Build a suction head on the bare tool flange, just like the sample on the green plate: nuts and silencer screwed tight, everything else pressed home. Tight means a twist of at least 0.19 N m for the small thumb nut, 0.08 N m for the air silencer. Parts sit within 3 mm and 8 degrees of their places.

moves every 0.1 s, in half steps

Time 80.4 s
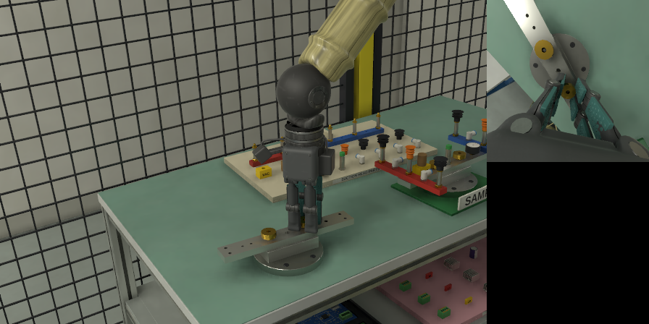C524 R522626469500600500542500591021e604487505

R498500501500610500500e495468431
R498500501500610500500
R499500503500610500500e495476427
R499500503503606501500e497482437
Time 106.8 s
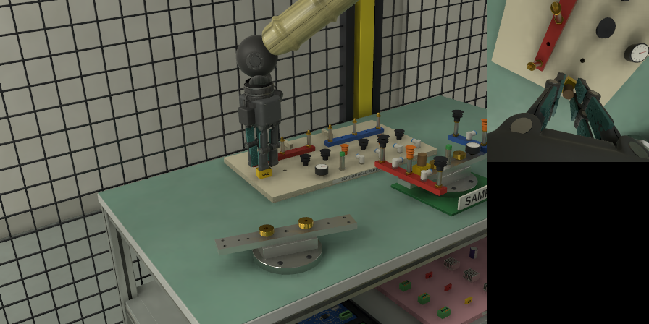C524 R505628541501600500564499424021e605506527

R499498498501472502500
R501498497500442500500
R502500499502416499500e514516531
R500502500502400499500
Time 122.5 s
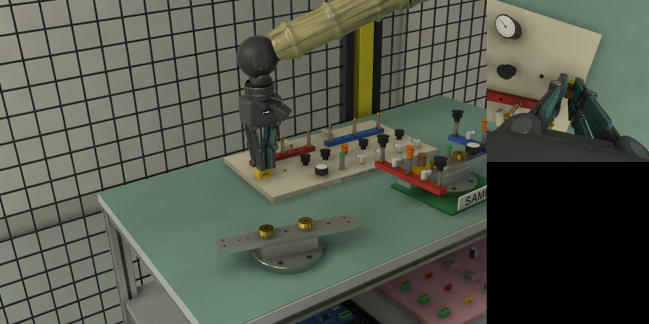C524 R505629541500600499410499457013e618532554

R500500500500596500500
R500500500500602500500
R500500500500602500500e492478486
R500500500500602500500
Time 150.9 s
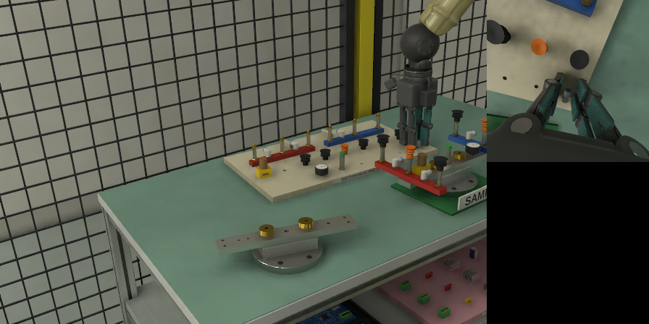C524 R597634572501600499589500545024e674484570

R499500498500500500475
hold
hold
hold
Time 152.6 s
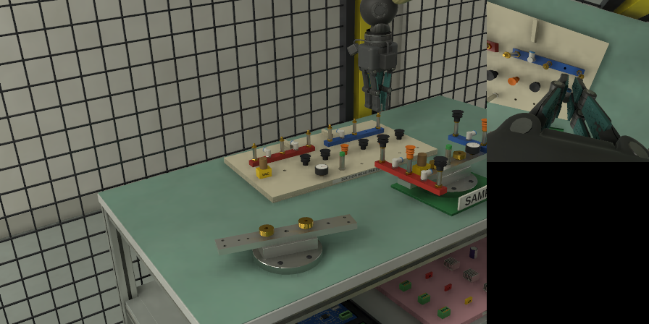C524 R577616591501600498589500545010e670489571

R466554533e458546508
R482548515e472534506
R493532505
R499514498
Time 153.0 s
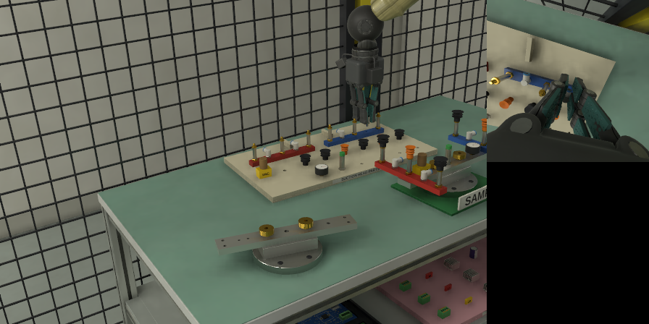C524 R571627597501600499590500545010e664496573

hold
hold
hold
hold
R499504498
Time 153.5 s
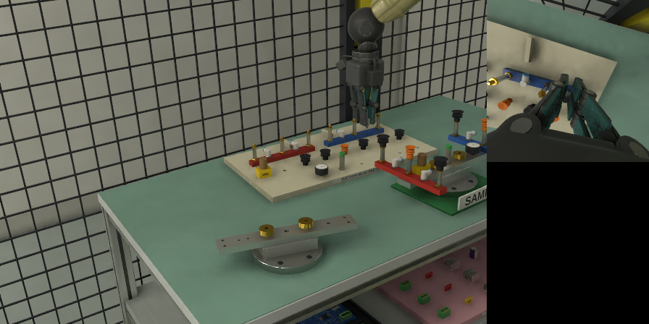C524 R571627597500600500589500545010e663496573

R497510499
R497514499
R499514498
R499512498
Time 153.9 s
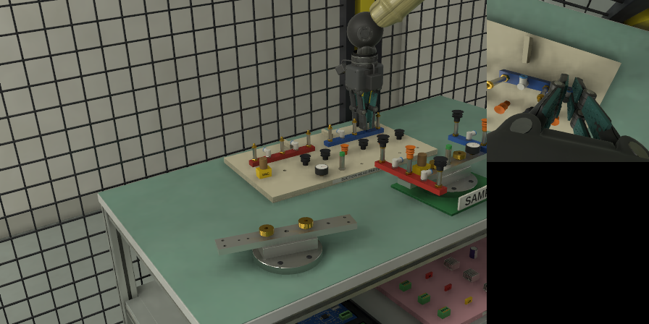C524 R570630597501600499589500545010e662498573

R500514500
R500516500
R500518500
hold
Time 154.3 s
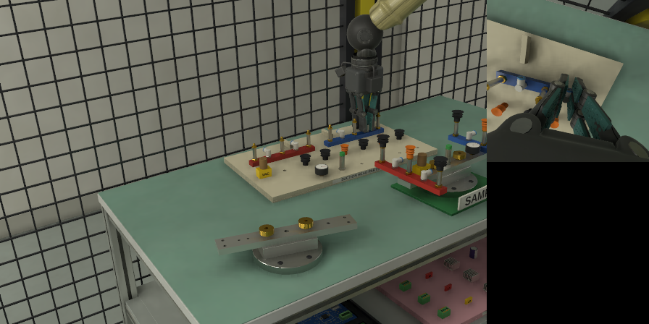C524 R570632597501600499589500545010e661499573

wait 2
R500504500
R500500500500502500514
R500500500500500500510
hold
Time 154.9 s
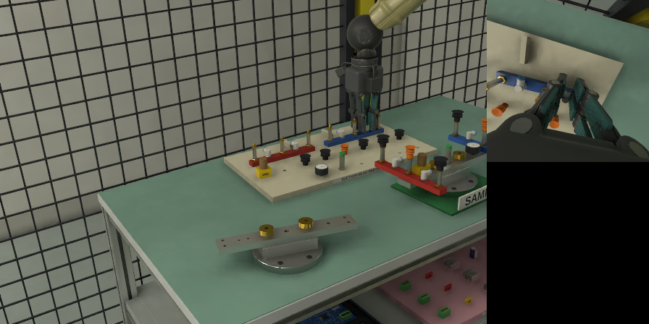C524 R570632597501600499590500544021e661499573

hold
R499494498
R499486498
R500470500e513488499
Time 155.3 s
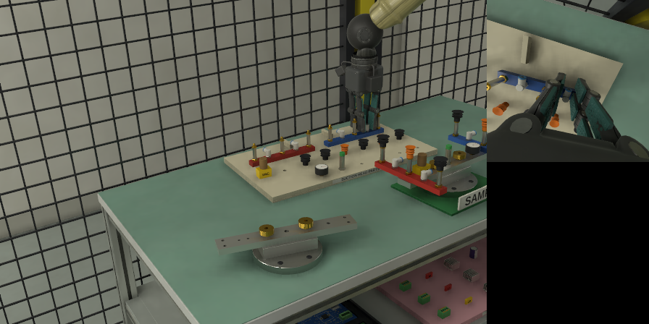C524 R570631597501600499589500545020e661498573

R502444499e523476498
R505424496500496500514e530464495
R515426488500476500500e542462497
R527442481500454500500e552474506
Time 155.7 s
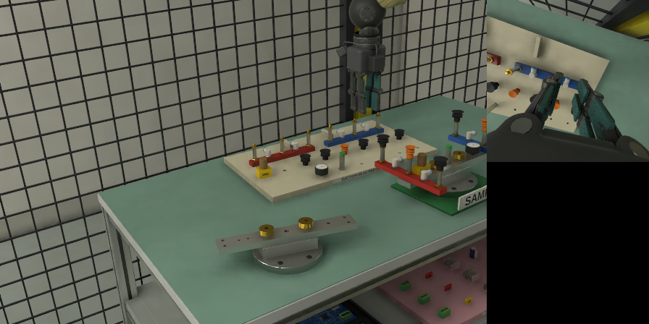C524 R572617596500600500586500552035e669491572

R540470476499438498500e557490514
R546492474499426498500e557502519
R547510471500422500500e556510521
R546518469502424499500e552516523
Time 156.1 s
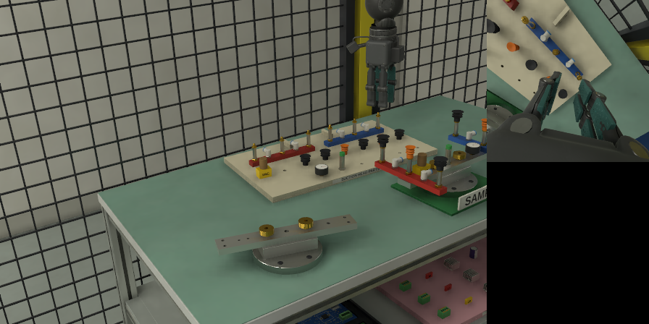C524 R581614590500600500548500588034e681490576

R546524469501428497500
R541530473499434498500
R529528480500452500500
R517522489500472500500
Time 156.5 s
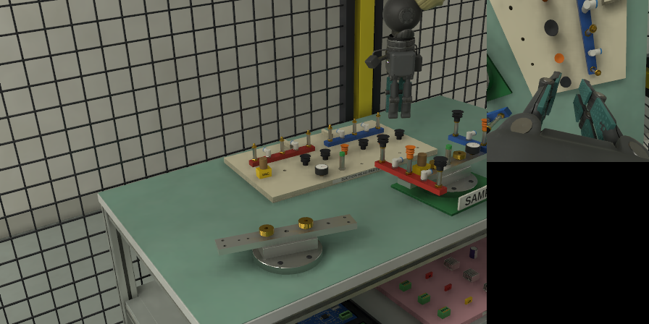C524 R590619585500600501502499600034e689494579

R506512493499488498500
hold
R497498499500500500500
R500498500
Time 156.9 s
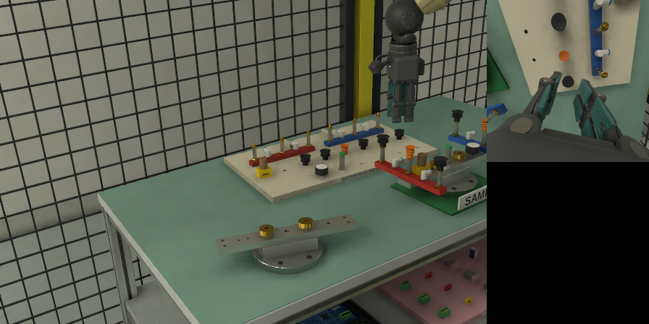C524 R590621584501600500497500600034e689495580

R500500500
R500510500e502512506
R500522500498500501500
R501540502
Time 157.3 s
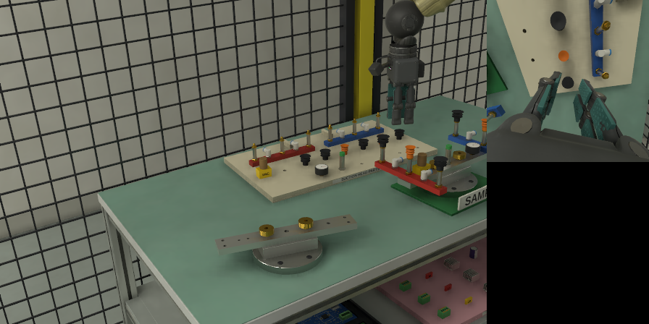C524 R590623584501600500497500600034e689497581

R500552500
R500544500
R499528498501500502500
R501512497
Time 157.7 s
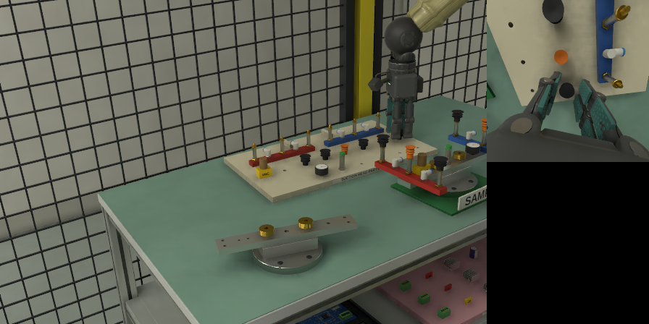C524 R590633585500600499497501600035e685501582

hold
hold
R500498500500500500465
R500498500
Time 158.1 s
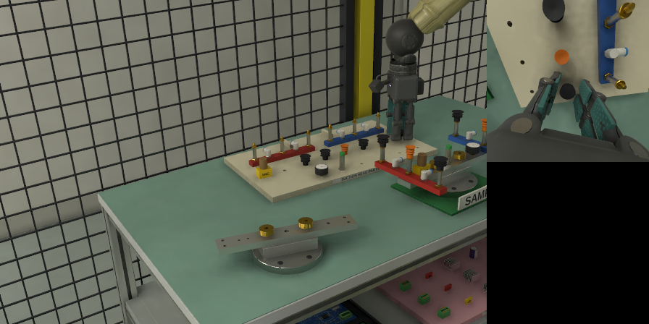C524 R591633585500600499497501600034e685501582

hold
hold
hold
hold
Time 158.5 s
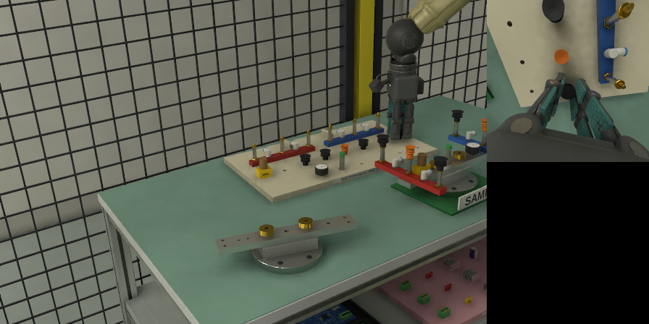C524 R591633585500600499497501600021e685501582

R499490498
R499476498e513494499
R496454501e518486497
R492436507e519478495
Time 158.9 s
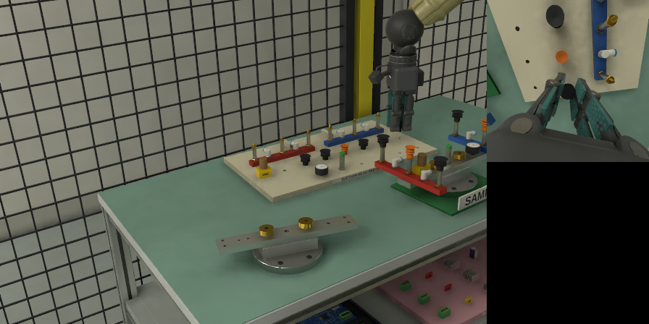C524 R590628585500600500497500600021e688499581

R481432522e510480494
R470440538e496490495
R461464548e478504498
R459488548e465514499
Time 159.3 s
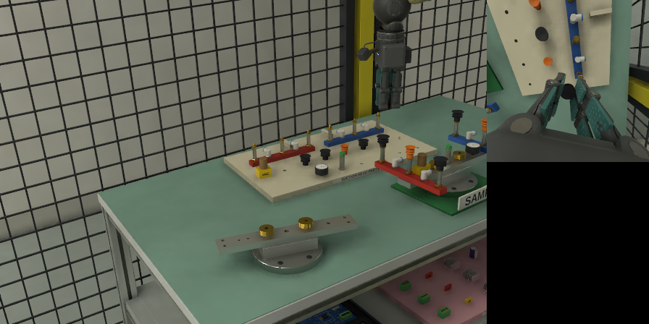C524 R583616594500600499497501600021e687497580

R468506534e468518502
R481512518502500499500e481514501
Re492506501
R500502500
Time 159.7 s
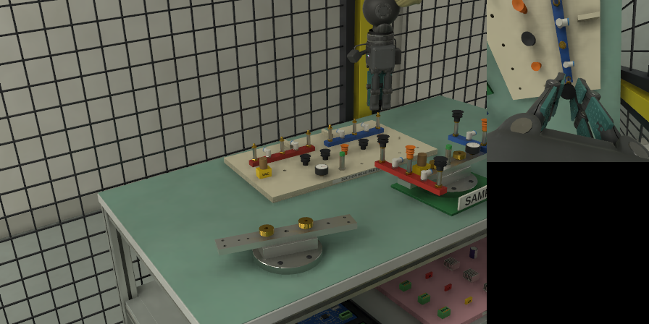C524 R580618597501600499497501600021e683500581

hold
hold
R500498500500500494500
R498494501501500485500
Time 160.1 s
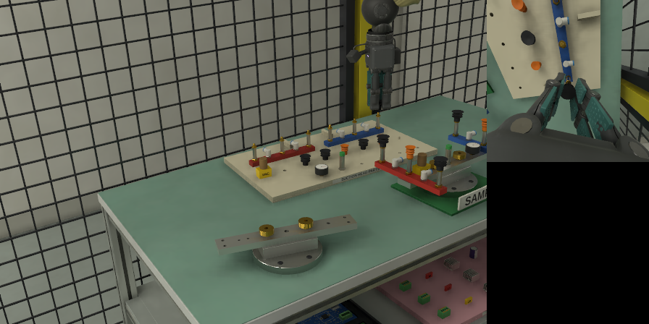C524 R580617598504600499497501600020e682500580

R496494500502500471500
R495496498503500463500
R495502498501500470500
R497508499501500480500
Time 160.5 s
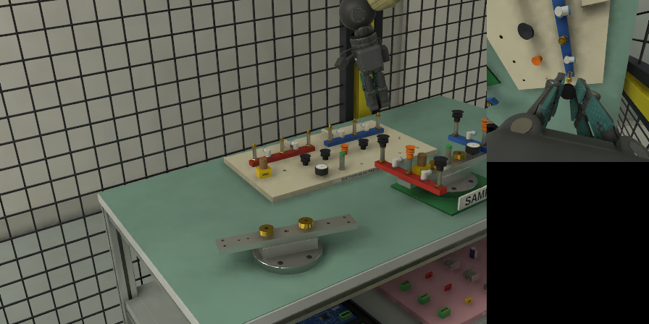C524 R579617598525597500497501600020e667499576

R502506499
hold
hold
hold
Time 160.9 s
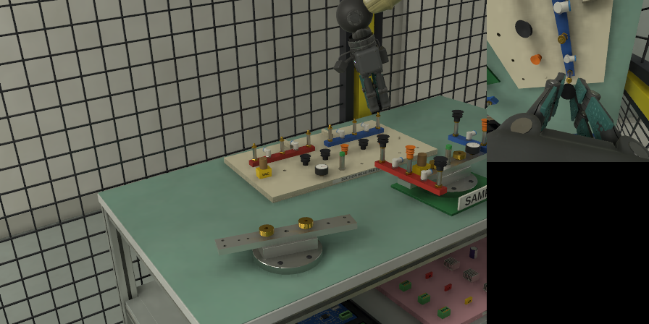C524 R579618598527596500497500600020e664500575

hold
hold
R500508500
R500514500499500498500
R500518500
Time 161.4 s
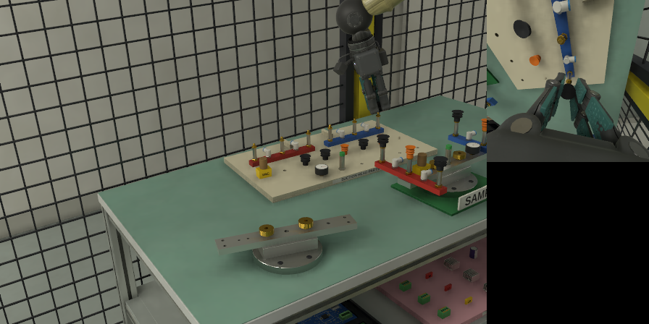C524 R579619598527596500497501600020e663501575

R500516500
R500522500
R502526499
R502528499
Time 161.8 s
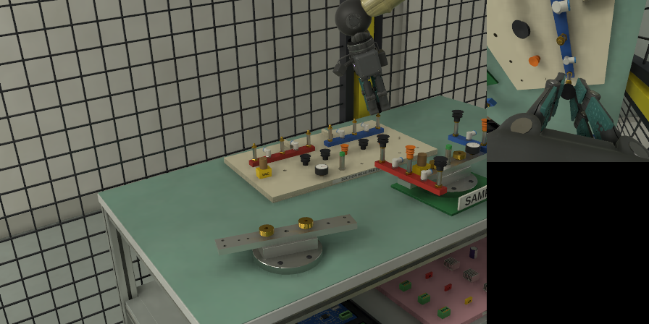C524 R579620598528596501497500600020e662501574

hold
hold
R504526500
hold
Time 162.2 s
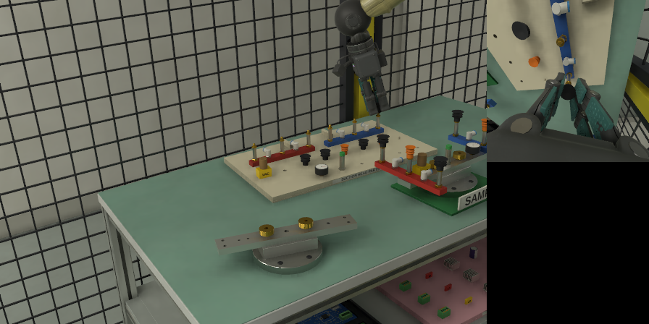C524 R579620598528596501497500600020e662501574

hold
R506516500e507510508
R506506500
R506496500
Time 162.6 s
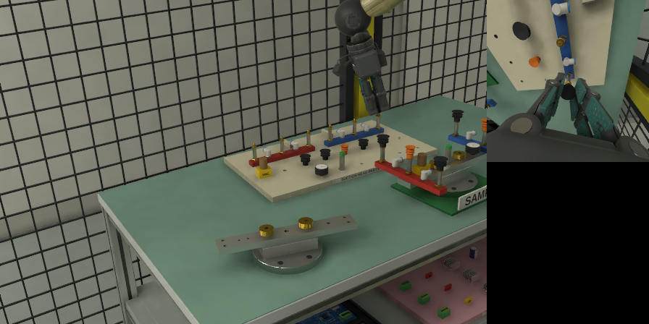C524 R579620598528596500497501600020e663501575

R504488500
R502486499
hold
hold
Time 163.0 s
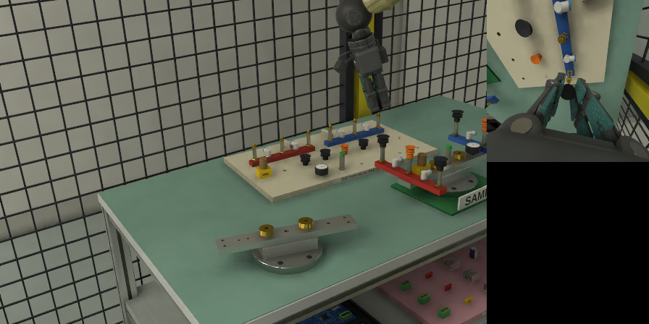C524 R579618598528596500497501600020e664500575

hold
R500506500
R501512497501500502500
R501512497
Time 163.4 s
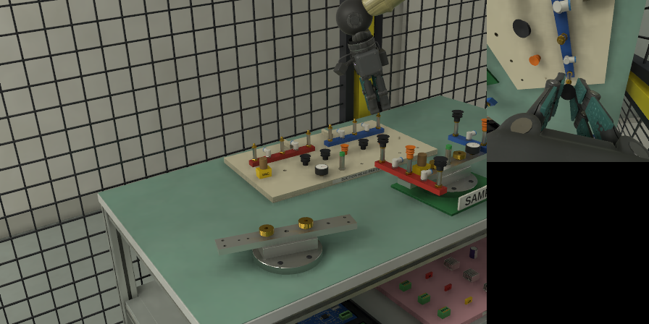C524 R579620598527596500497501600020e664501575

R501510497
hold
R500508500
hold
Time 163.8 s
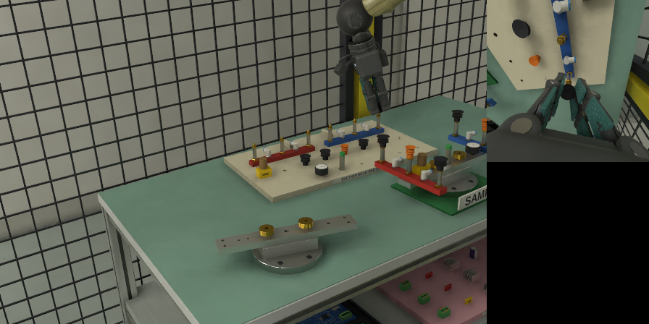C524 R579620598527596501497500600020e663501575

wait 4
R502508499
R504506499
R501506497
R499506498
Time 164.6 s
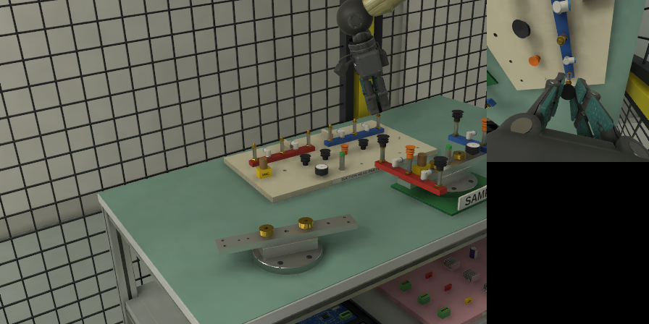C524 R579620598527596501497500600020e664500575

hold
R500506500
hold
R501506502
hold
R503506501
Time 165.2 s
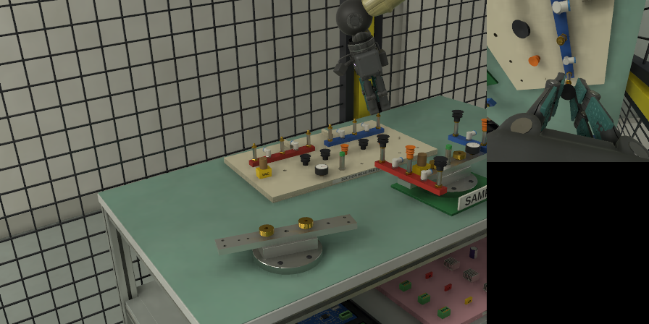C524 R579620598527596500497501600020e663501575

R505506502
R506506500
hold
R506506498
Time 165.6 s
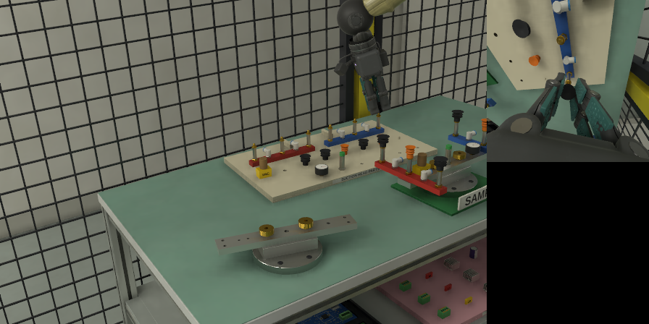C524 R579620598527596500497500600020e664500575

R506508498
R505508496
R503506497
R499508498
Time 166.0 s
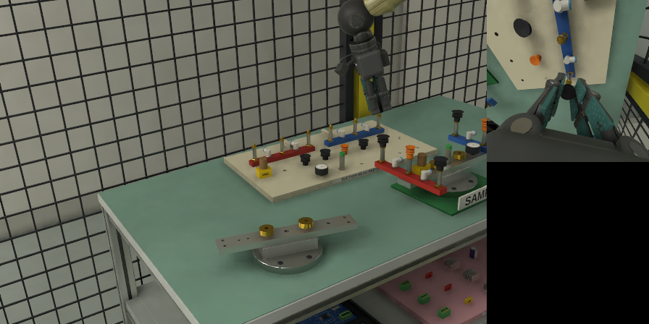C524 R580620597527596501497500600020e664500575

R497508499
R497506499
R495506498
R495506498
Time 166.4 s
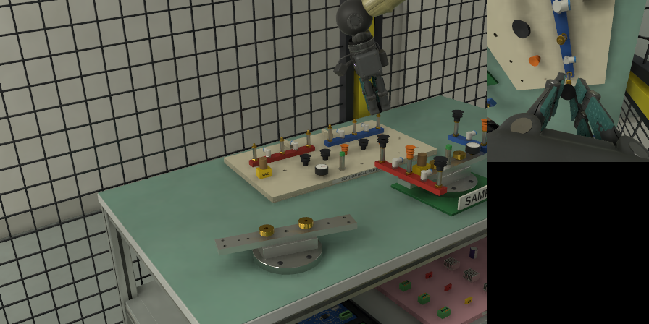C524 R579620598528596501497500600020e663500575

R495506498
R496506500
R496506501
R499506503
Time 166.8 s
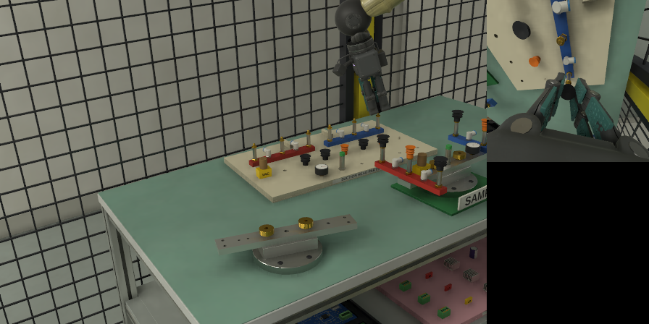C524 R579620598528596500497501600020e662501574

R500506504
R500506504
R501504504
R506506504
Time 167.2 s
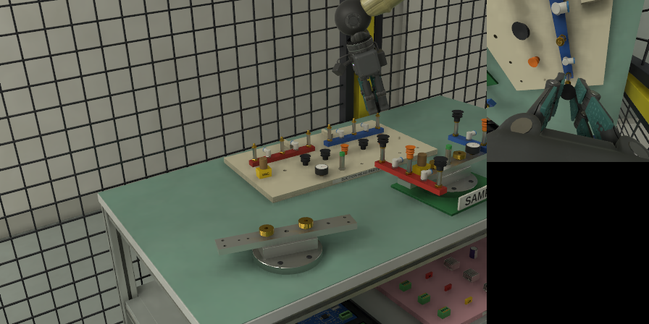C524 R578620598527596500497501600020e662501575

R510506503
R510506503
R510506503
R511506502
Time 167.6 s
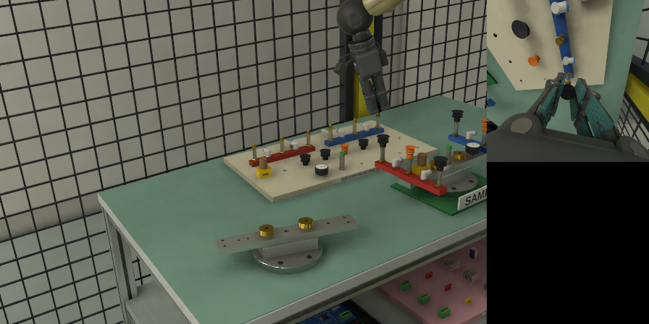C524 R579620598526596500497501600020e664500575

R511506502
R511508500
R507508497
R497500497
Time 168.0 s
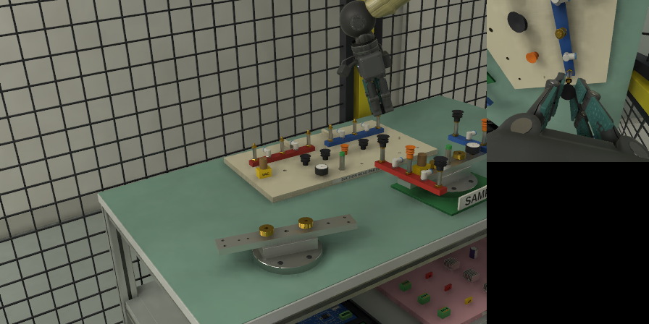C524 R581621598527596500497501600020e665500575

R494500500
R496504500
R500508500501500502500
R500508500
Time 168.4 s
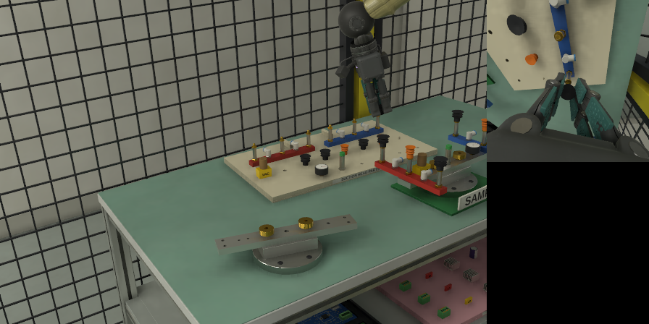C524 R580622598527596500497500600020e664501575

hold
R500508500
R500510500
hold
R502508499
hold
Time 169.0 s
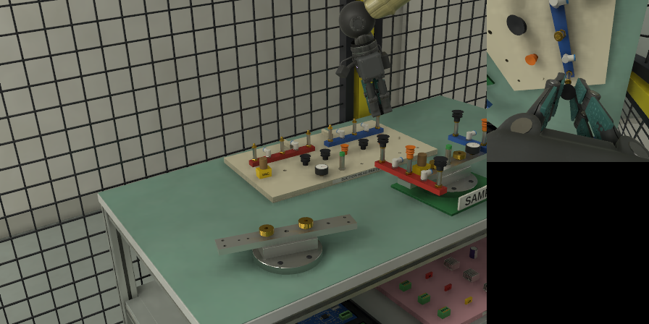C524 R580622598527596501497500600020e664501575

R498500501
hold
hold
hold
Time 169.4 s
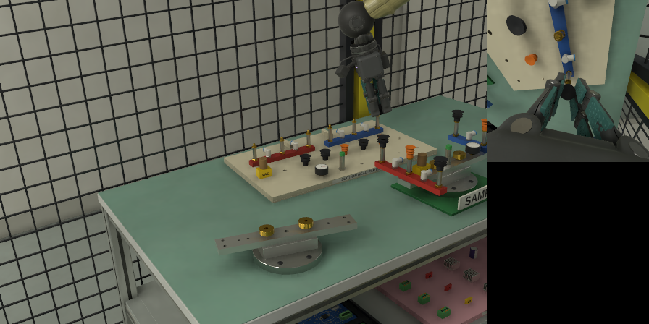C524 R580621599527596501497500600020e664501575

hold
R499502498
R499504498499500498500
R500508500
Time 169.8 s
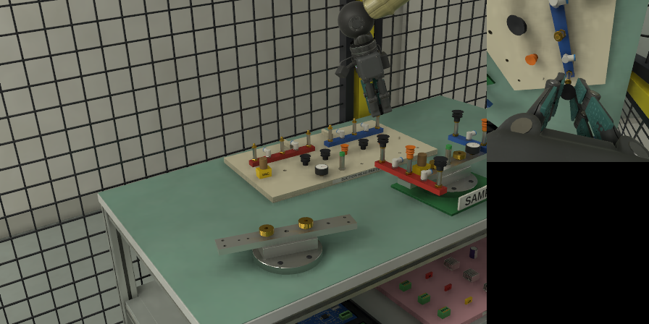C524 R580622599527596500497500600020e663501575

R500512500
hold
hold
hold
R500502500
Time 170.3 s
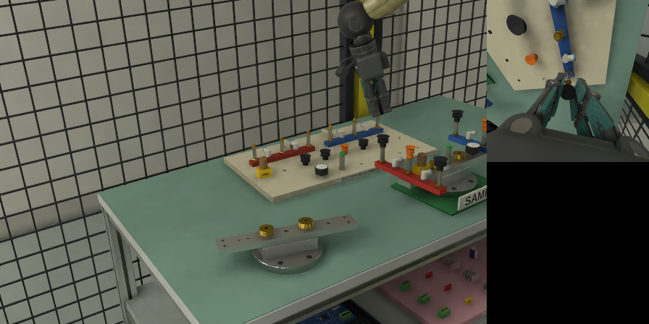C524 R580622599528596500497501600020e663501575

R500492500
R500482500
R501476497
R501484497
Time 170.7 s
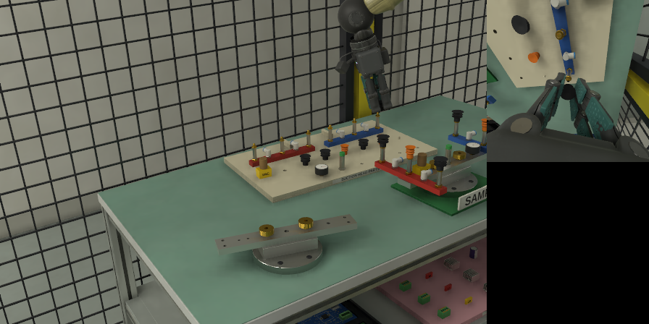C524 R580618598527596500497501600020e664499574

R499494498
hold
hold
R494500496
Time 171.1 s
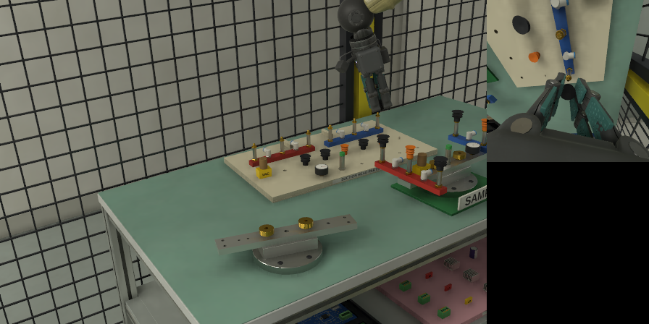C524 R580618599527596500497501600020e664499574

R491504493
R492510495501500497500
R497512499
R500508500
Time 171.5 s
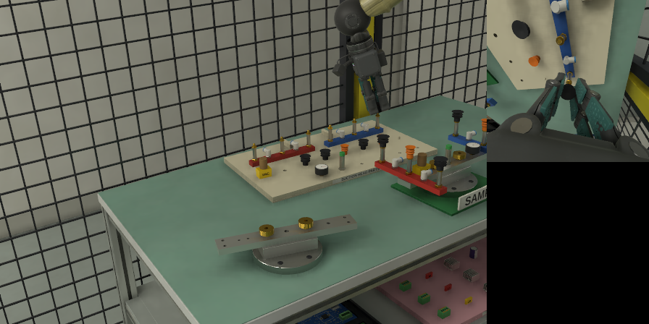C524 R579620598529596500497500600020e661500574

R502504499501500502500
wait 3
R500506500
R502508499
hold
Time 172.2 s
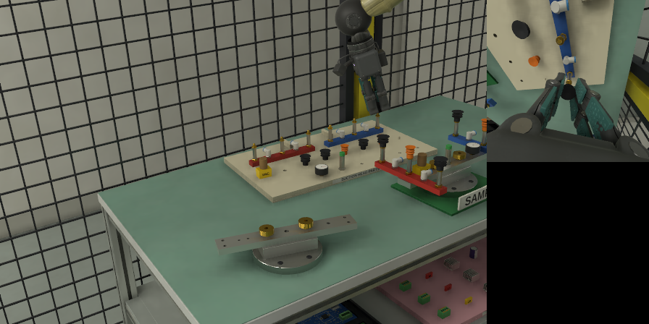C524 R579620598528596501497500600020e662499574

R499506498
hold
R500506500
R501508502
R501506502
hold
R503506501
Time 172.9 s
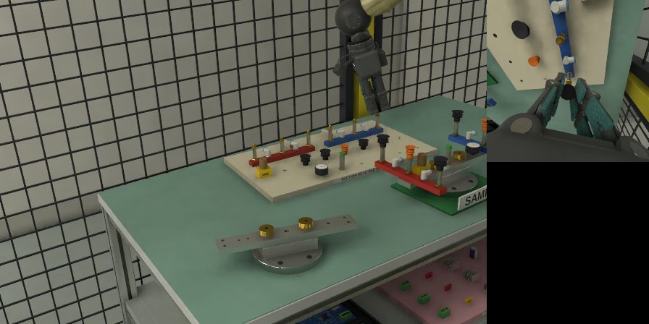C524 R579620598528596501497500600020e662500574

R504508500
R504506499
R503506497
R503508497
